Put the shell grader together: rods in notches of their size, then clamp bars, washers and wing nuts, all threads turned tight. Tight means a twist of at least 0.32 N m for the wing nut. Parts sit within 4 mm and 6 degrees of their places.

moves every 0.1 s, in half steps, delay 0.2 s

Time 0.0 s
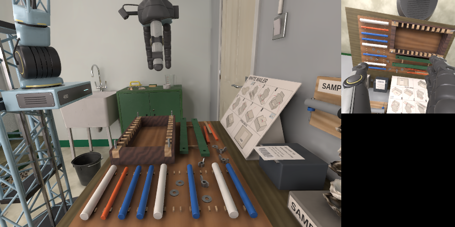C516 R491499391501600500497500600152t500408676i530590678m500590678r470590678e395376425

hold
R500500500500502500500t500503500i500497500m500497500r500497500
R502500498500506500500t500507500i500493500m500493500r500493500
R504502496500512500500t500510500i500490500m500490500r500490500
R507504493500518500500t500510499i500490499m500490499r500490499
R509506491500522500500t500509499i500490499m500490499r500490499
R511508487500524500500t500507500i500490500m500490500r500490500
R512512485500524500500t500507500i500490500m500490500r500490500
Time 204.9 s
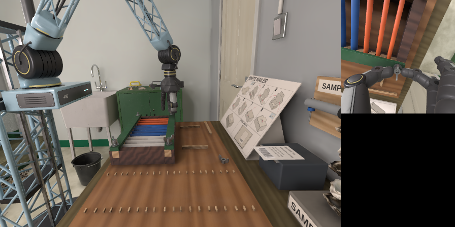C516 R500559469501600500482500598018t500477658i530600673m500518660r470601673e440401426

Ri500510493m500502500r500512491
R500496498i500507495r500510493
R500492498i500506495
R500476498i500505496r500504497
R502460496500502500500i500504497
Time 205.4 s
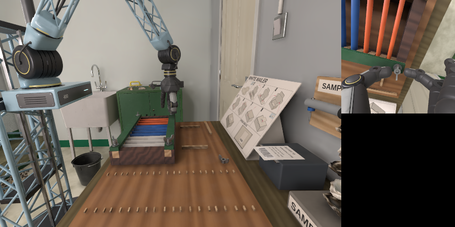C516 R500559469501600500482500598028t500473658i530618662m500524660r470621660e440401426

R509456475500508500500i500503498
R521464450500514500500
R532484418500518500500
R541500397500522500500e498516446
R546514384500522500500e508528439
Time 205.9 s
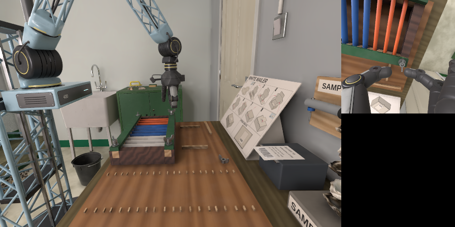C516 R502551464501600500487501599028t500473658i530625657m500524660r470625657e434397424

R548520382500520500500e510532443
R548522382500516500500e511534449
R546522384500516500500e513536448
R546524382500516500500e513540448
R546524382500516498500e513542450
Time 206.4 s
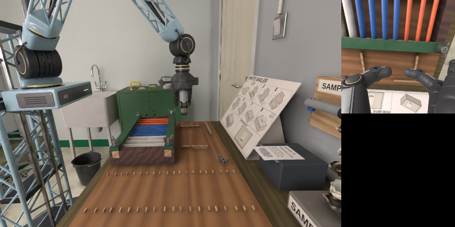C516 R514553436501600500505500600028t500473658i530625657m500524660r470625657e435404409

R546524384498516498500e515546452
R546524384498516498500
R548526384498516498500
R546526382498516500500
R544524389498516500500
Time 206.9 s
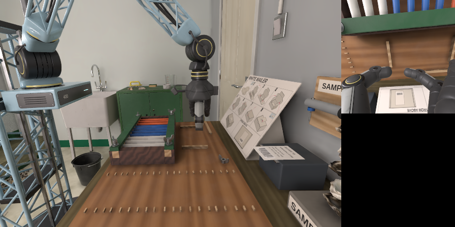C516 R526559406500600500519500598028t500473658i530625657m500524660r470625657e439415396

R542522399500516498500
R532516422500512498500
R521510450498506498500
R511504475498502498500
hold
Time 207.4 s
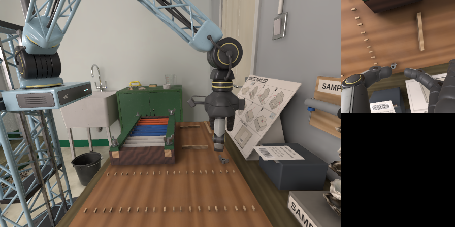C516 R538565379500600500532500595028t500473658i530625657m500524660r470625657e444429386

hold
hold
hold
hold
R500514502500504500500
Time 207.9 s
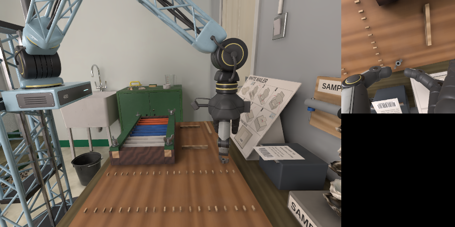C516 R539566376501600500533500594028t500473658i530625657m500524660r470625657e444431385

R500532502500508500500
R500548502500508500500
R500552500500506500500
R500540502
R500524502
